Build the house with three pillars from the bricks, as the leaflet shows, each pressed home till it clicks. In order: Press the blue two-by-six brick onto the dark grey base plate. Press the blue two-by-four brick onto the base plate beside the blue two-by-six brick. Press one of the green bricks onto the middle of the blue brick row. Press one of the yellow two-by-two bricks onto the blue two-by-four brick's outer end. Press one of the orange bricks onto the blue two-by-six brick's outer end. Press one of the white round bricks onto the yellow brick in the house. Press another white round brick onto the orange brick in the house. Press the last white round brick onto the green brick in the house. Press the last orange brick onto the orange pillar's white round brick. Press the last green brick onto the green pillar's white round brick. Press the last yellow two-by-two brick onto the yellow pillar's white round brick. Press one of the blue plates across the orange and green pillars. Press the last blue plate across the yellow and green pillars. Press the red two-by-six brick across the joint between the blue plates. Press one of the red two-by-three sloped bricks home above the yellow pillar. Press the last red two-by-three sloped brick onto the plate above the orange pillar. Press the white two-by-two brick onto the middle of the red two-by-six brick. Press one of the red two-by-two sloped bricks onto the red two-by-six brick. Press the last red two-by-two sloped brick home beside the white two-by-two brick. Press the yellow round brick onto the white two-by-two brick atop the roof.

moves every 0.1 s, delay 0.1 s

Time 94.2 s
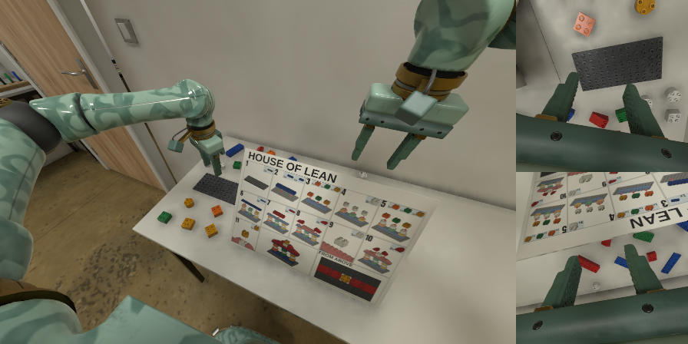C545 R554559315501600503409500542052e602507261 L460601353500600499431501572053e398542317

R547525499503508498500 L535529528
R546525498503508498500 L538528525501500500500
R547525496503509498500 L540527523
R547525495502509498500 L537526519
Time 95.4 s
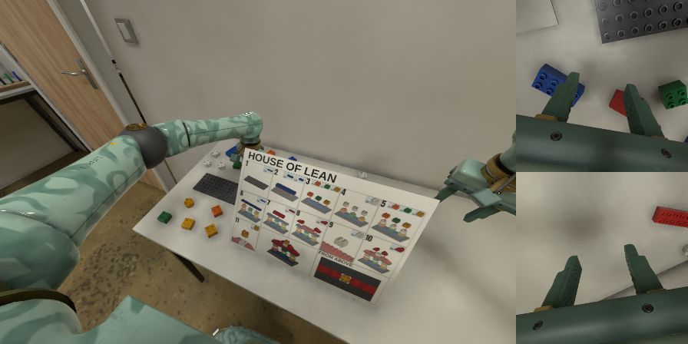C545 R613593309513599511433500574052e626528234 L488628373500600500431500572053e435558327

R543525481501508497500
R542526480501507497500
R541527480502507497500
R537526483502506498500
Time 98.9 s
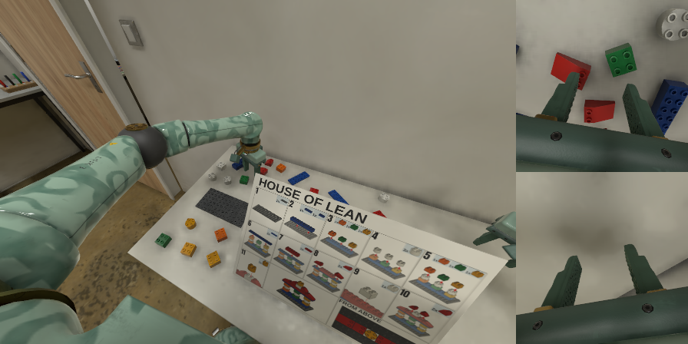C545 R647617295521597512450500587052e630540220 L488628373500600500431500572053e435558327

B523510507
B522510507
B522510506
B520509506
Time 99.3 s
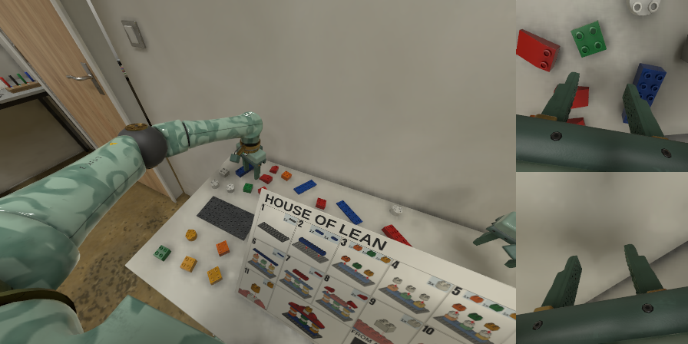C545 R646617295521597512450500587052e630540222 L488628373500600500431500572053e435558328

B518508506
B517507505
B515506504
B512505504
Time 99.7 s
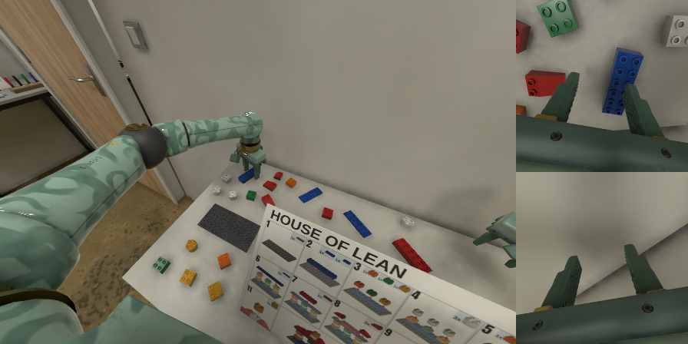C545 R647617295521597512450500587052e631540221 L488628373500600500431500572053e435558327

B510504503
B507503502
B505502501
hold
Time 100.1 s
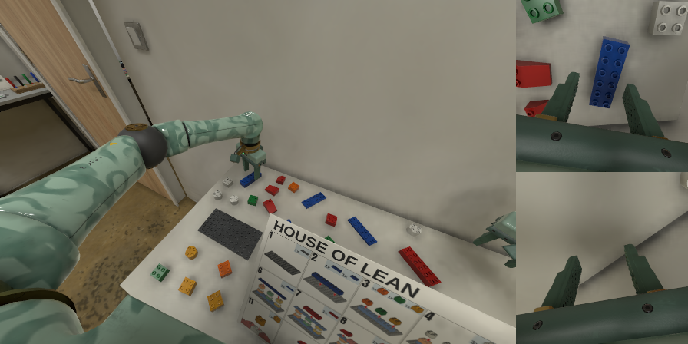C545 R647617295521597512450500587052e631540220 L488628373500600500431500572053e435558327

hold
hold
L499506499
L498513500500499500500
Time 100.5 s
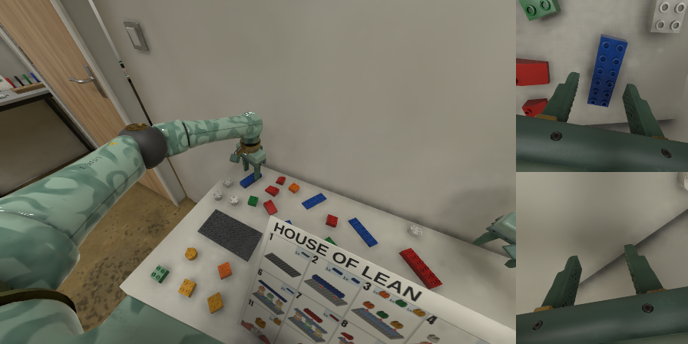C545 R647617295521597512450500587052e631540220 L488628373500600500431500572053e435558327

L497516500
L498515500
L498512500
L500507499
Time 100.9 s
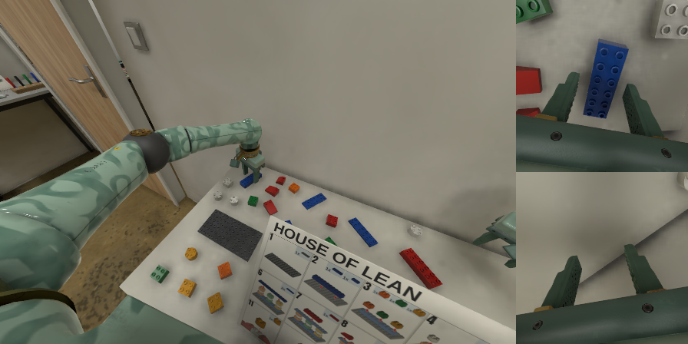C545 R647617295521597512450500587052e631540220 L487634373499600500430500572053e436561326

L500503499
hold
hold
L499499500500499500460
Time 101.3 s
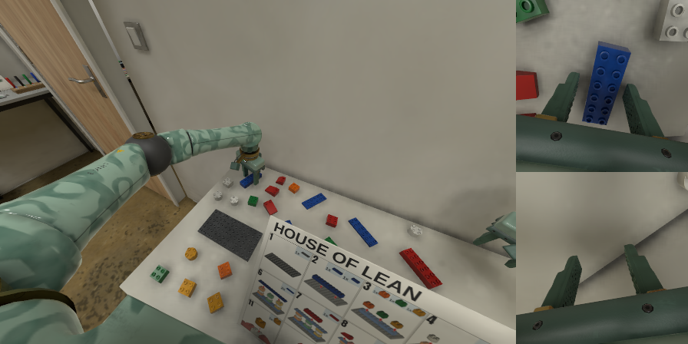C545 R647617295521597512450500587052e631540220 L487636373500600500430500572053e436562326

L499499500500499500460
L500499500500500500461
hold
hold
hold
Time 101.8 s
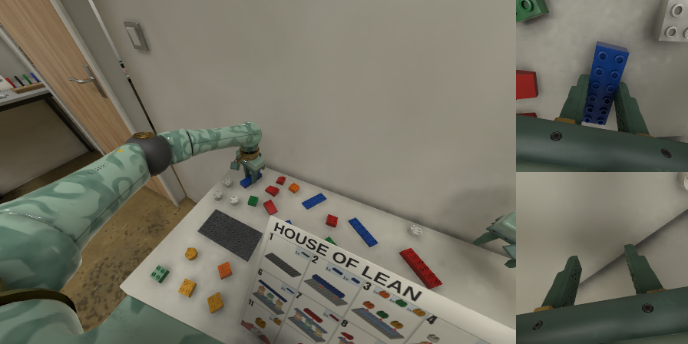C545 R647617295521597512450500587052e631540220 L487636373499600500430500571031e436562326

L498491496500502500500
L496482492500504500500
L492478481500511500500
L487479470500519500500
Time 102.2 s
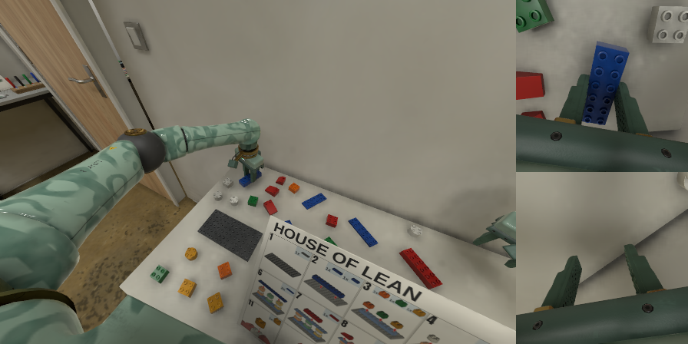C545 R647617295521597512450500587052e630540220 L485630369500600500436499577031e430559326

L483484461500526500500
L480489454499531500500
L480495452498533501500
L480498453499534501500
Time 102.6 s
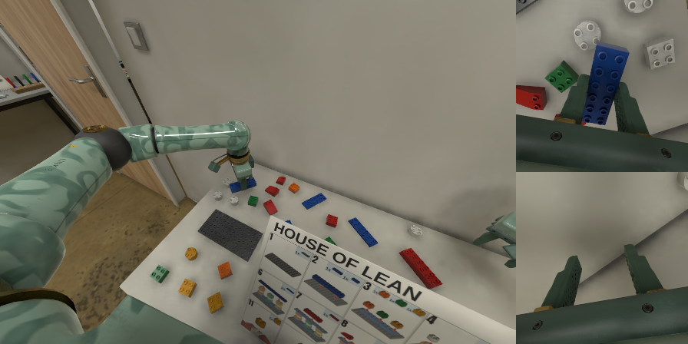C545 R647617295521597512450500587052e631540220 L478625351500600501474499597031e413557323

L481500454499534501500
L481501454499534501500
L481503456499531501500
L483505459499527500500
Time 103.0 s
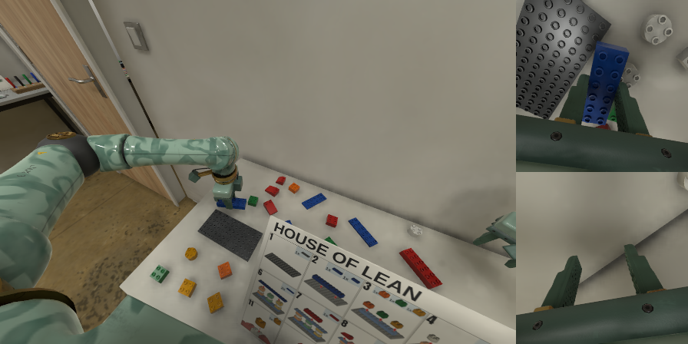C545 R647617295521597512450500587052e631540220 L471625335500600501516499599031e404558319

L486507465499522500500
L489507473499516500500
L492508482499510501500
L496508490500506500500
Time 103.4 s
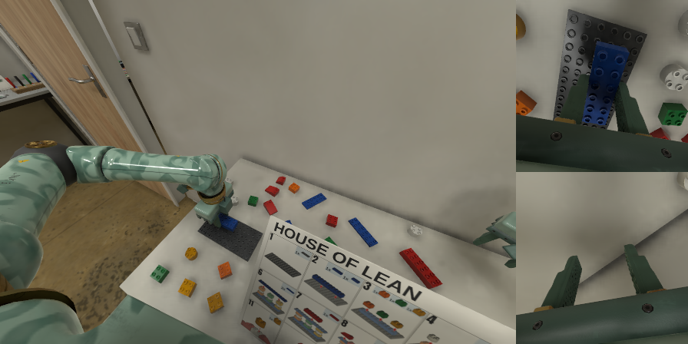C545 R647617295521597512450500587052e631540220 L465628321500600500545500589031e395560313

L498506495500503500500
hold
hold
hold
L500503502
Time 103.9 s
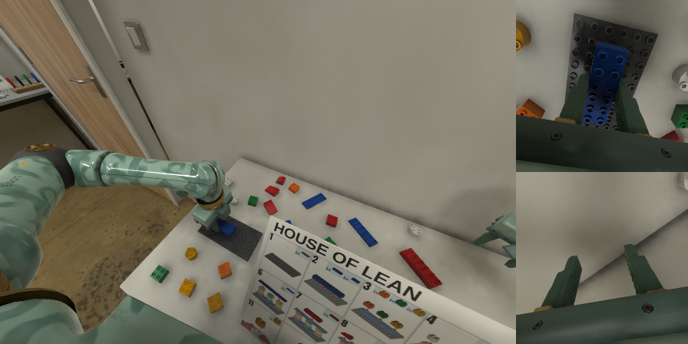C545 R647617295521597512450500587052e631540220 L465630320500600500548500588031e395561313

L499507503499499500500
L499508502
L499505501
L500502500
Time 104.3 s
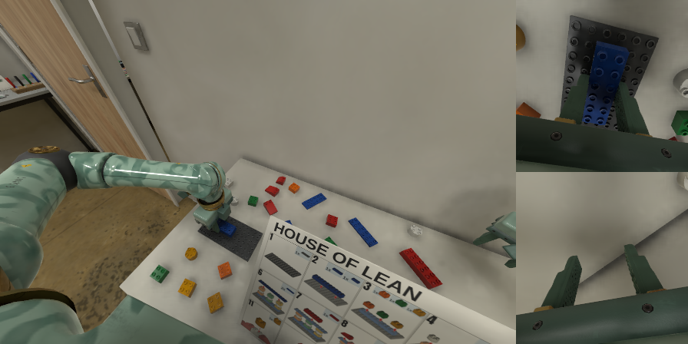C545 R647617295521597512450500587052e631540220 L464633321500600499547501588031e395562312

L500502500
L500502500
L500503500
L500505499
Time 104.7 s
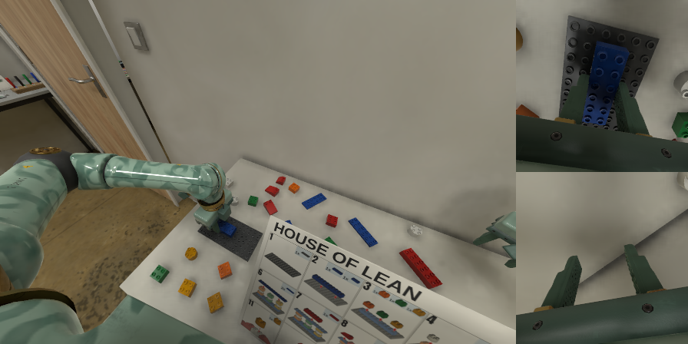C545 R647617295521597512450500587052e631540220 L464633321500600499547501588031e395562312

L500508499
L500511499
L500513499
L500513499
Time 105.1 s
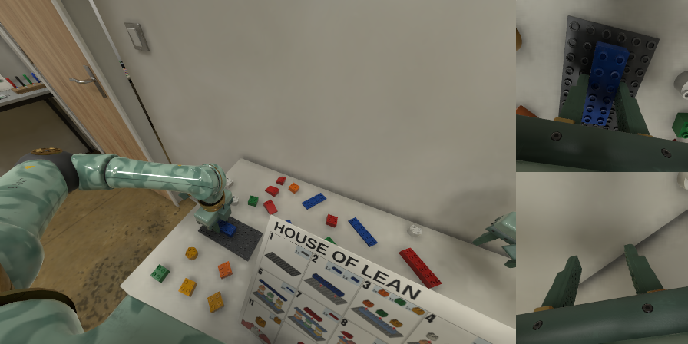C545 R647617295521597512450500587052e631540221 L465634321500600499547501588031e395563313

hold
hold
L500504499
L500499499
hold
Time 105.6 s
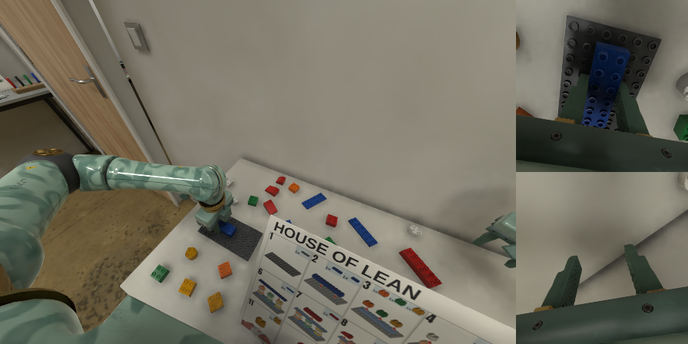C545 R647617295521597512450500587052e631540220 L465635321500600499547501588031e395563313

L500499499499500500521
hold
hold
hold
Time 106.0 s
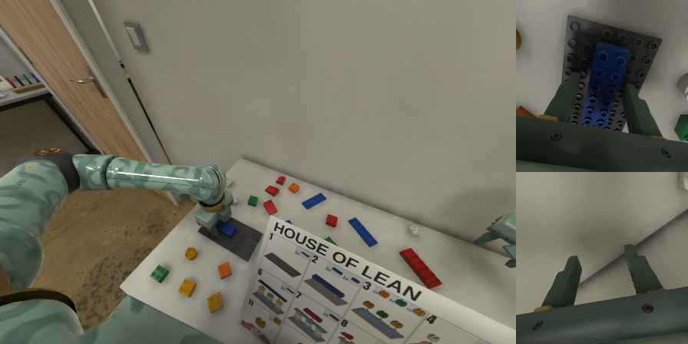C545 R647617295521597512450500587052e631540220 L465635320500600498547502588052e396563312

hold
hold
L499487500
L499477500
L500483499501500500500
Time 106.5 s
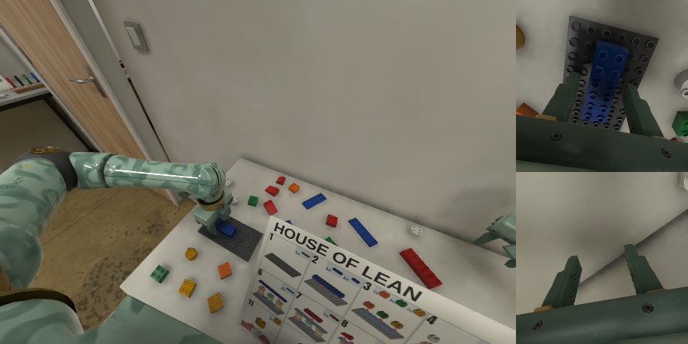C545 R647617295521597512450500587052e631540220 L464631320500600498547501588052e395562312

L500495499502500500500
L500500500
hold
L500500500500500500460
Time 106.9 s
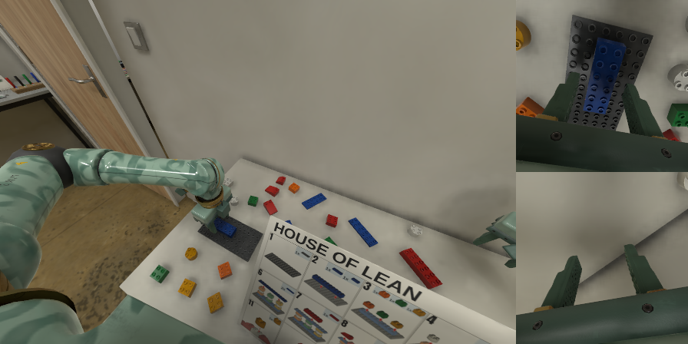C545 R647617295521597512450500587052e631540220 L465629320500600500547500588052e395560313

L500500500500500500460
L500500500500500500465
hold
hold
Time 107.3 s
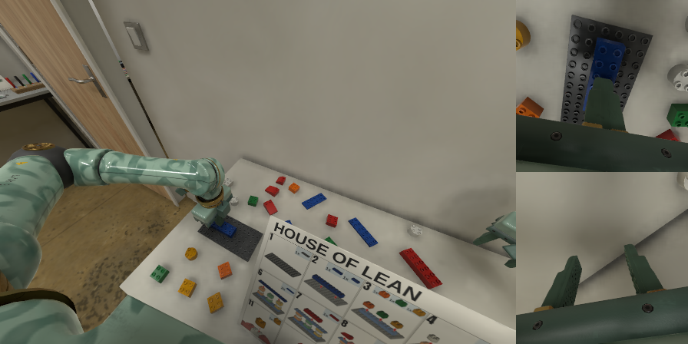C545 R647617295521597512450500587052e631540220 L465629321500600500547500588000e395560313

L500502499
L500505499
L500510499e501502500
L500514500e502504500
L499517500
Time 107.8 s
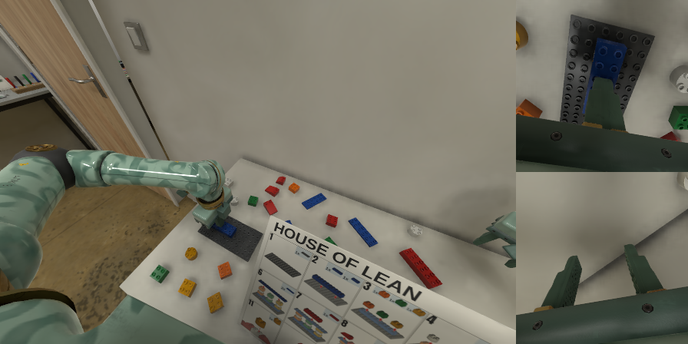C545 R647617295521597512450500587052e631540220 L465630321500600500547500588000e395561313

L499521500
L500501502500500500510
L500501502500500500505
hold
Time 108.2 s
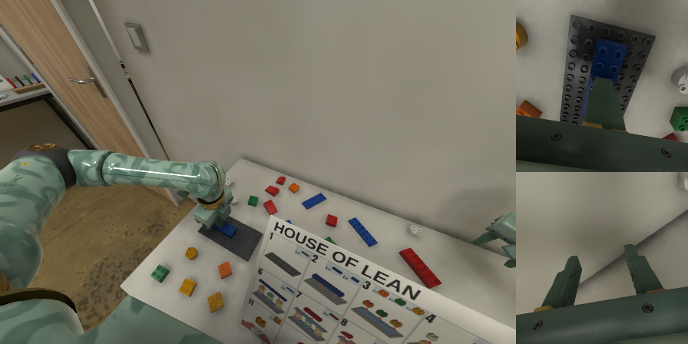C545 R647618295521597512450500587052e631540220 L465631321500600500547500588011e395560313

hold
hold
L500500498501500499500
L499498497
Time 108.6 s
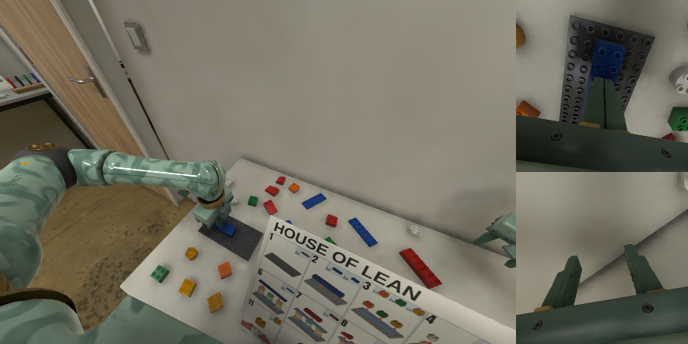C545 R647617295521597512450500587052e631540220 L465631321500600500547500588000e395561313

L499493498
L499489499
L500492499
L500497499
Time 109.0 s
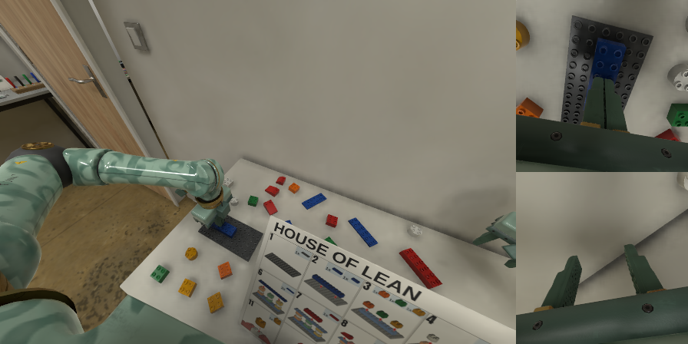C545 R647617295521597512450500587052e631540220 L465628320501600501547499588000e394559313

hold
hold
L502491500500501500540
L507482499500503500540
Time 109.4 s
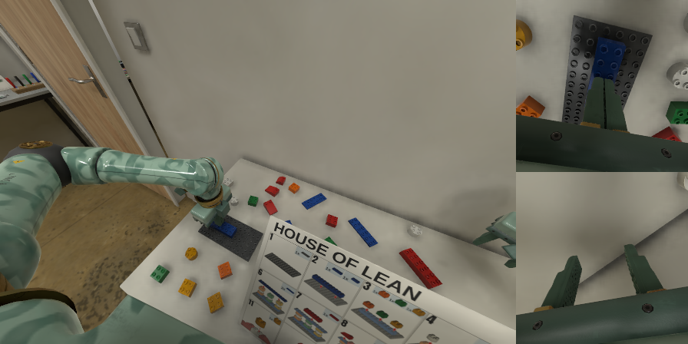C545 R647617295521597512450500587052e631540220 L465627320500600501547499588002e394559313

L519480498500507500535
L531483497500512500500
L539490497500515501500
L542495497500517501500
